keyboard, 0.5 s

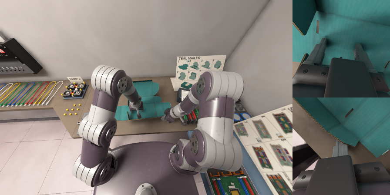R 126 658 318, -39 91 15, 48 7 87, 0. L -73 676 397, -2 98 20, 99 0 11, 70. Base. Head -5 52. Camera 1543, 0 79 62, 100 0 0

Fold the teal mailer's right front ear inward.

R> a21 r11 w46
